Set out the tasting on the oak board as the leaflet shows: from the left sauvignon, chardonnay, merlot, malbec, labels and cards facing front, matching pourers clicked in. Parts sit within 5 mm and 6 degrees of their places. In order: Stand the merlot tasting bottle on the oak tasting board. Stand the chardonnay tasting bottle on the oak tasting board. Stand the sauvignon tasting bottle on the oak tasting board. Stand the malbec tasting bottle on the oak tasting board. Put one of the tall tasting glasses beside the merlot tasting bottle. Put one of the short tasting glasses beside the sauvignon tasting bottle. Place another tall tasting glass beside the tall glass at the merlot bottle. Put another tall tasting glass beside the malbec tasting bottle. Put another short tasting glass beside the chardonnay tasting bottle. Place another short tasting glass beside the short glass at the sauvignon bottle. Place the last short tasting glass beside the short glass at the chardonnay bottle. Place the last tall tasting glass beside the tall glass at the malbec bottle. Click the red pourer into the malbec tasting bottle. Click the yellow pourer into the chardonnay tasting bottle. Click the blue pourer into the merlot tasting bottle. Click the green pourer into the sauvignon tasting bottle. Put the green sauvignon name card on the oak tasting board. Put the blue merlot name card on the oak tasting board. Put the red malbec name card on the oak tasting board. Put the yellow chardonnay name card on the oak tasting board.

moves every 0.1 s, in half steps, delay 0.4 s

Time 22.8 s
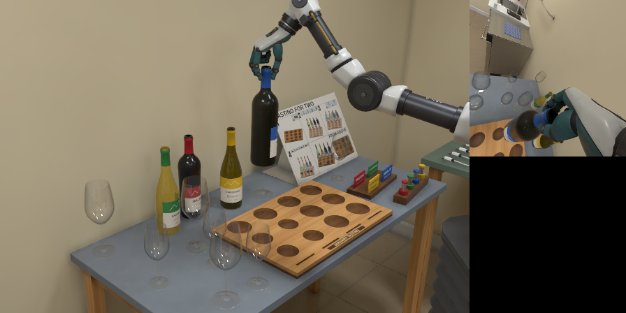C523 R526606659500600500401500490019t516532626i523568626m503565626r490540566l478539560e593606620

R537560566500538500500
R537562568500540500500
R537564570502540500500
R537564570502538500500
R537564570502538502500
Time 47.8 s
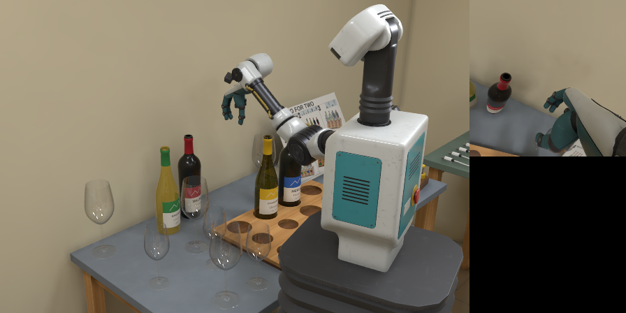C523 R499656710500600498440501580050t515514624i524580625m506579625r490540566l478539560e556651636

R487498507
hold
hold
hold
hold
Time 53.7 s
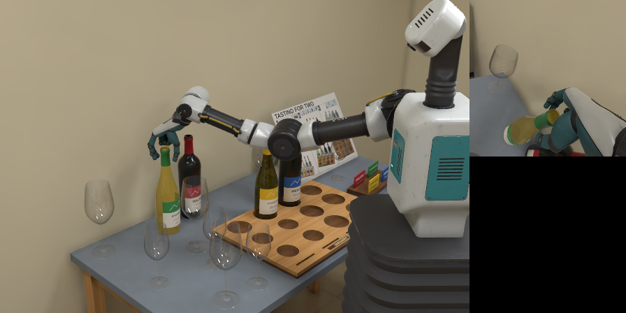C523 R446677674500600500406500533050t515514624i524580625m506579625r490540566l478539560e540645633

R502498498t502519495i499486496m501487496
Rt502525493i498484495m501487495
Rt502528492m501486494
Rt501531490
Rt500532490
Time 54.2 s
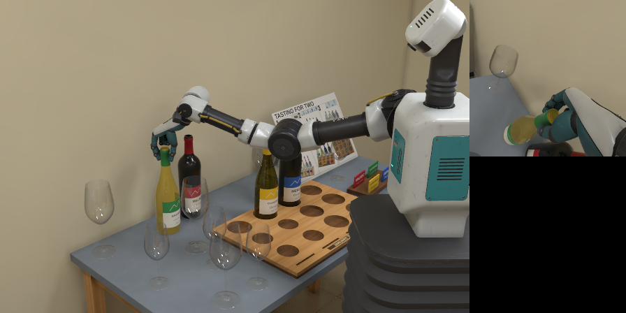C523 R447677674500600500406500533022t517528626i522566626m504564624r490540566l478539560e540645633

Rt499532489m501486493
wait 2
R502492498
R502484498
R502472498
R504458498
R508450497
R517452496502502502500
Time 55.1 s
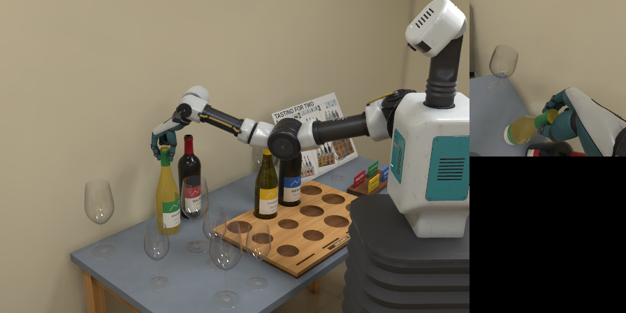C523 R447676674500600500406501533020t516529626i522565626m504564625r490540566l478539560e540645633

R527458493502504502500
R537466494500508502500
R553474496500510500500
R569480495500512500500
R583482493500514500500
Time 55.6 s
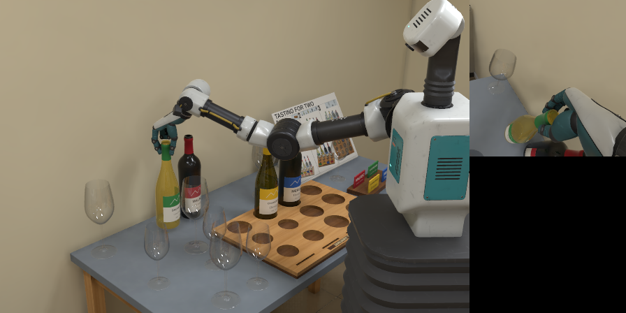C523 R448671674500600500406500534020t515529626i522565626m504564625r490540566l478539560e540645634

R593484492500516500500
R604484491500518500500
R610486489500520498500
R610486489500520498500
R606488491498520498500
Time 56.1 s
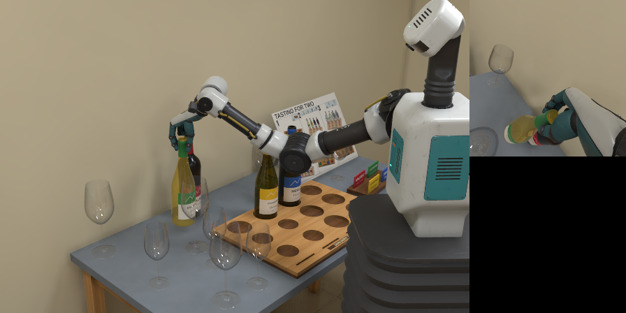C523 R463668673499600500410499543020t515529626i522565626m504564625r490540566l478539560e549658638

R595488492498518500500
R587488493500516500500
R573488494500514500500
R559488494500510498500
R543488494500508498500
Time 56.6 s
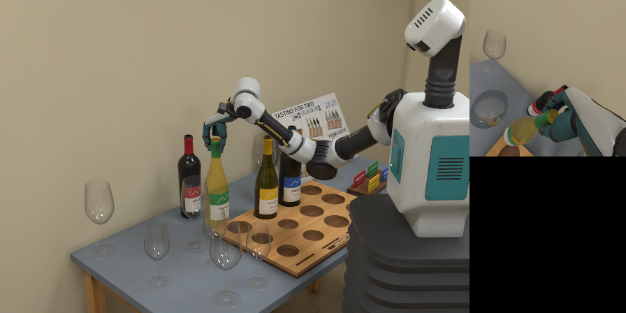C523 R490668671500600500419500558020t515529626i522565626m504564625r490540566l478539560e570669651

R529488495
R519490496500504500500
R511488495
hold
R502488496
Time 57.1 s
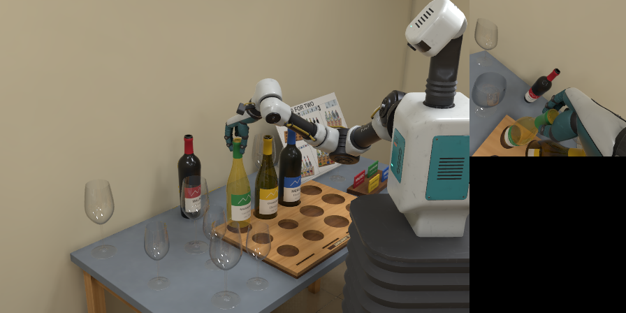C523 R505668670500600500425500566020t515529626i522565626m504564625r490540566l478539560e589664667

hold
hold
hold
hold
hold
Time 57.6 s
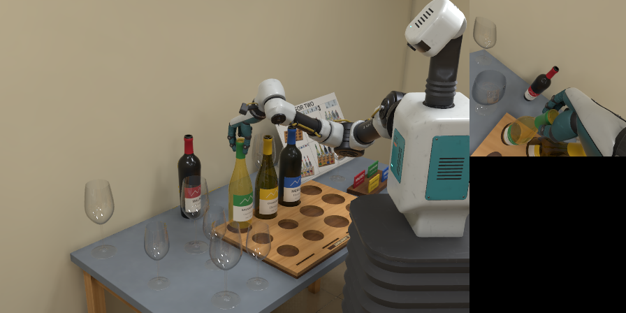C523 R507668670500600500425500567020t515529626i522565626m504564625r490540566l478539560e593660671

R498488496
hold
hold
hold
R501488494
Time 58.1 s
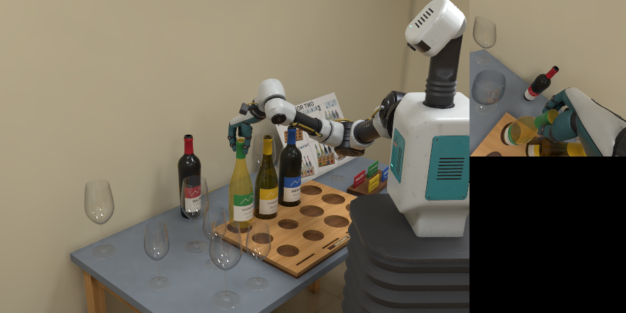C523 R507668670500600500425500566020t515529626i522565626m504564625r490540566l478539560e593660671

R501488494500502500500
R499488492
R499490492500504500500
hold
R501494494
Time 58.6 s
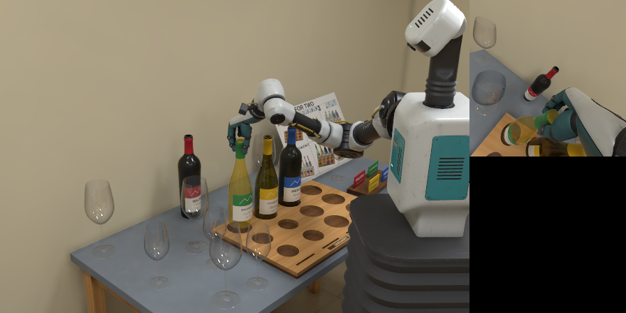C523 R506668670500600500425500567020t515529626i522565626m504564625r490540566l478539560e592661670

R501500494502502500500
R501508494
R500510496
R500510496
R500508496
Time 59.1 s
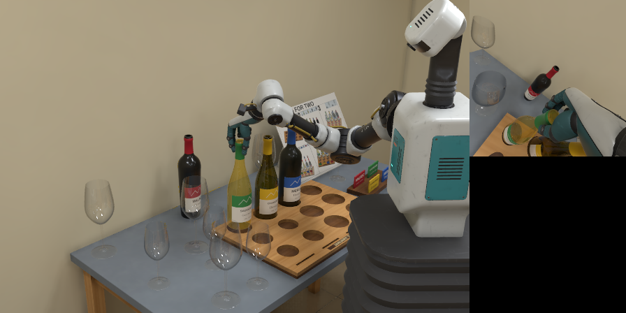C523 R506668669500600500427500568020t515529626i522565626m504564625r490540566l478539560e590664667

R500502496
R500496496
hold
hold
hold
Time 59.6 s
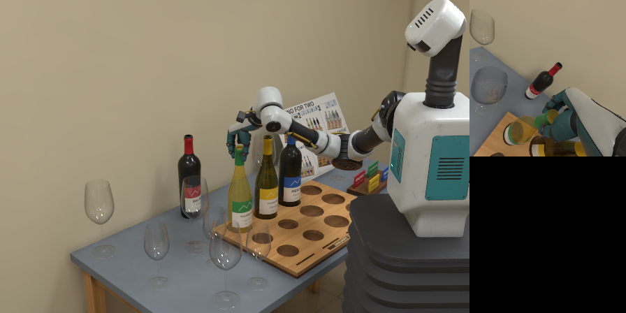C523 R506673669500600500427500569020t515529626i522565626m504564625r490540566l478539560e591668664

hold
R502498496t498504499i499492498m501492497
Rt501500500i500499500m500499500
Rt500498500i500502500m500502500
R500496496t501498499i500505500m499505500
R500488498t500489498i500511499m500511500
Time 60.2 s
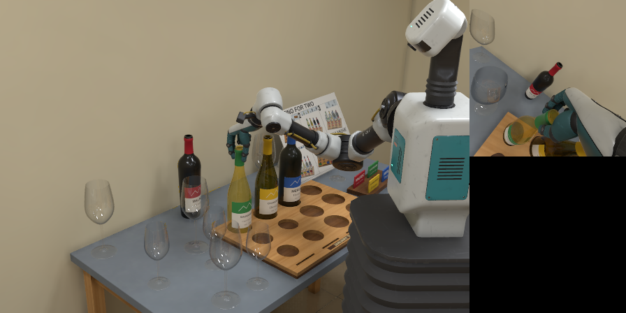C523 R506674669500600500427500569020t515529626i522565626m504565625r490540566l478539560e591669664

R500478498t500483498i500520499m501521500
R498458498500502500500t500488499i501514500m503517500
R494444499t500495499i501504500m502505500
R475442507500506500500i501496500m502495500
R454448515500510500500t500501500i501496500
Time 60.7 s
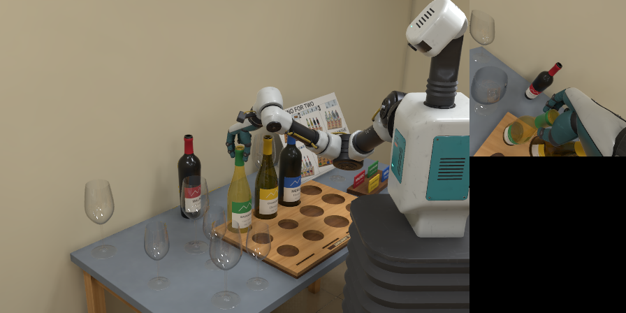C523 R506673669500600500427500569036t515521625i522573625m503573625r490540566l478539560e591668664

R429460523500516500500
R412470531500520500500
R402478534500522500500
R402482536502522500500
R404486534504522500500
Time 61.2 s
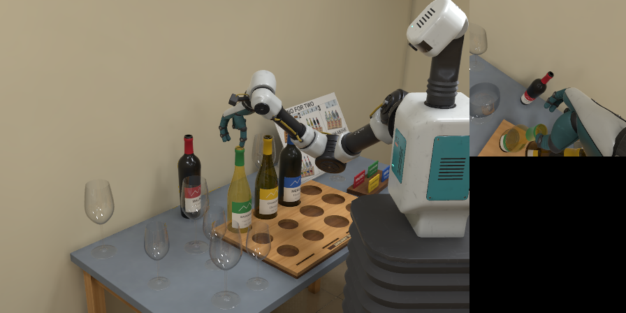C523 R500660672500600499431500573052t515513624i523580625m506580625r490540566l478539560e577667658

R410490535504522500500
R418494532502520502500
R429496527502516502500
R448496521502512502500
R466496513502508502500
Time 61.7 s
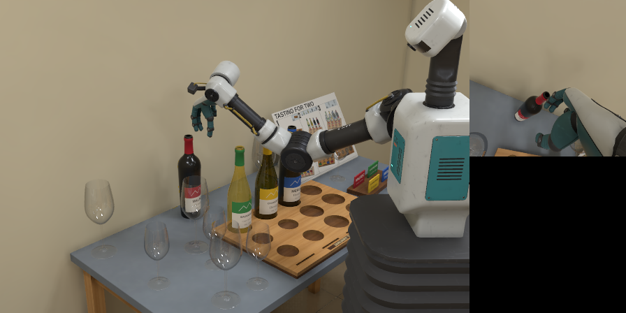C523 R475656681500600499446501584051t515514625i524580625m506580625r490540566l478539560e550658640

R485498506
R496498500
hold
R502496496502500500500
hold
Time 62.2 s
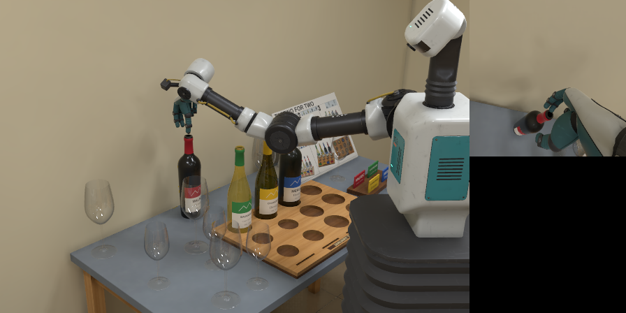C523 R460656687500600499456501590051t515514625i524580625m506580625r490540566l478539560e538640633

hold
hold
R504496498
hold
R506496499
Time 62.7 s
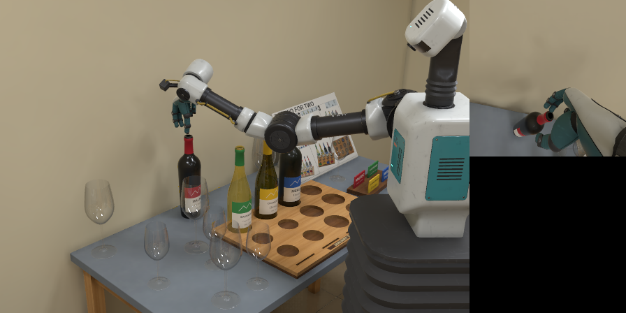C523 R460656687500600500456500590051t515514625i524580625m506580625r490540566l478539560e538640633

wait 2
R502496498
hold
B500498500
B499490500
B497480499
B495472499
B495469499
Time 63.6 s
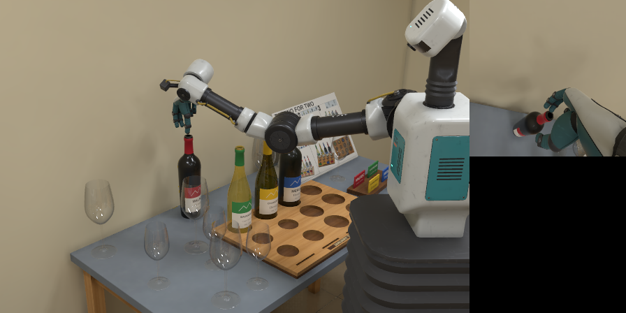C523 R460656687500600500456500590051t515514625i524580625m506580625r490540566l478539560e538640633

B496472499
B497483499
hold
hold
hold
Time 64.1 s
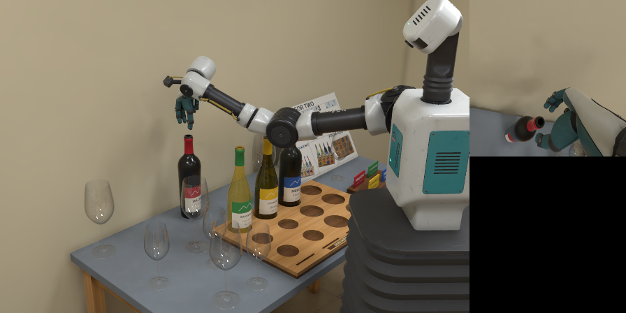C523 R462656699500600500456500590051t515514625i524580625m506580625r490540566l478539560e540640645

hold
hold
hold
hold
hold
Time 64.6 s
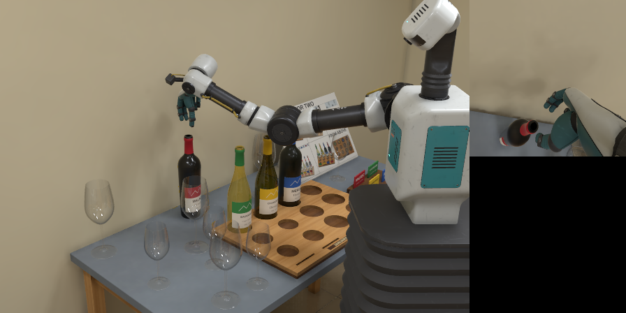C523 R463655701500600500456500590051t515514625i524580625m506580625r490540566l478539560e540640648

hold
hold
hold
R504504496
R503512492
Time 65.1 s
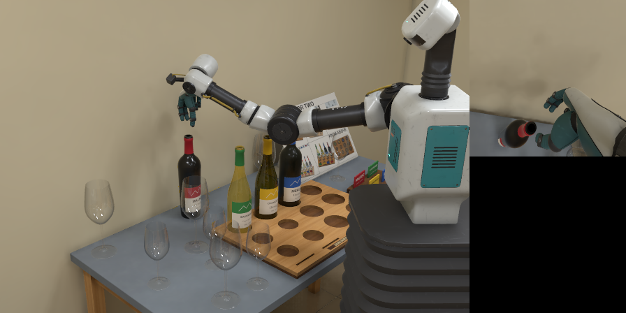C523 R463656704500600499456500590051t515514625i524580625m506580625r490540566l478539560e540640649

R504530484
R502542480
R504552482
R503550488
R505540494
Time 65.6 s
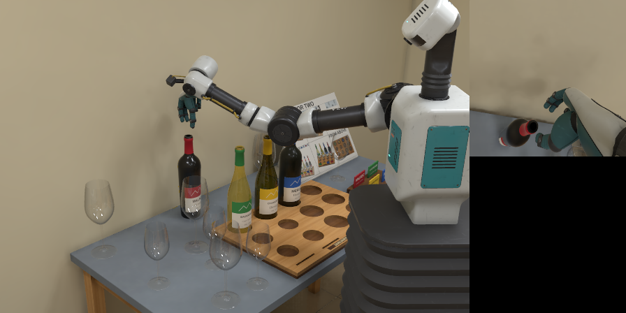C523 R463657703500600500456500590051t515514625i524580625m506580625r490540566l478539560e541641648

R502526496
hold
hold
hold
hold
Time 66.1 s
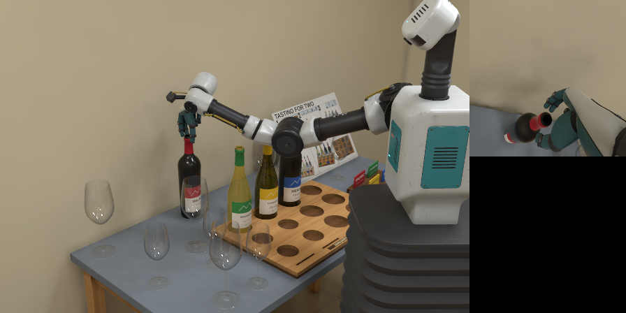C523 R463670700500600500456500590051t515514625i524580625m506580625r490540566l478539560e544649647

hold
R504504500
R504510502
R504516504
R504518502
R504518500
R502512498
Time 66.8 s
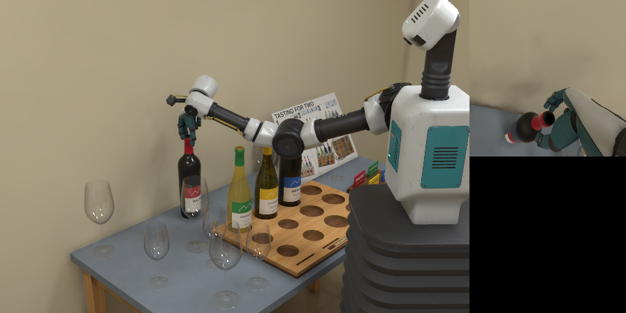C523 R463672700500600500456500590051t515514625i524580625m506580625r490540566l478539560e544650647

hold
hold
hold
hold
hold
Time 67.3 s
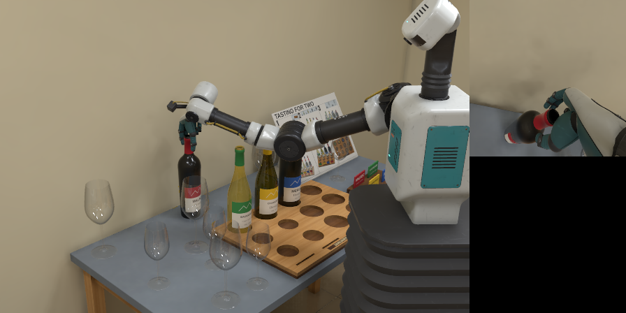C523 R463677701500600500456500590051t515514625i524580625m506580625r490540566l478539560e545652647

Rt502514500i498490501m497490501
Rt503521500i499488500m497487499
Ri499487499m498487498
Ri499486497m500486496
Rt501512498i499487497m501488496
Rt501519496i499486497m501487496
Rt502527492i499486496m501487495
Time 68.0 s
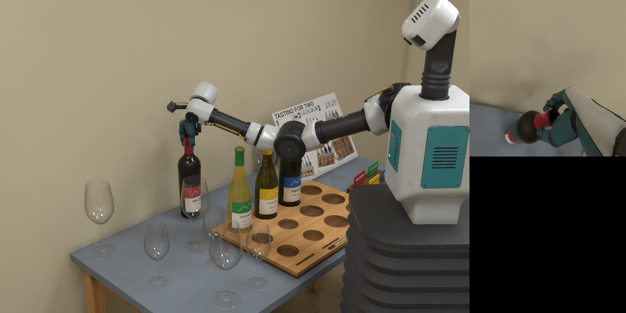C523 R463677701500600500456500590027t517527625i522570626m504569625r490540566l478539560e545652647

Rt501530491i498486495m501487494
Rt501531490i498486495
Rt500532490
Rt499532489
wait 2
R502492498
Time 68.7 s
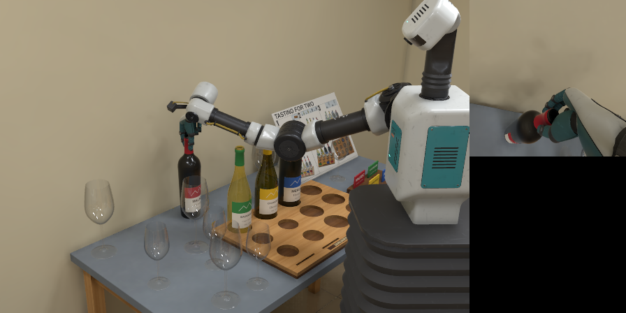C523 R463677701500600499456500590020t517528626i522565625m504563624r490540566l478539560e545652647

R502484498
R502472498
R502458498
R506442499
R512434501502498502500
